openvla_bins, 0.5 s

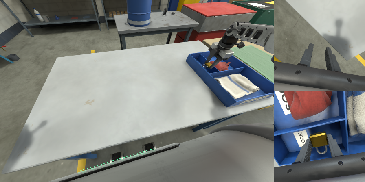R 480 -178 605, 2 54 84, 21 82 -53, 39. L -516 83 315, -20 46 86, 64 73 -24, 31. Base. Head -14 54. Camera 453, 0 -59 -81

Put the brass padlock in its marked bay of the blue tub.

128 147 154 128 128 128 47 128 128 128 128 128 128 71 128 128 128 128 128
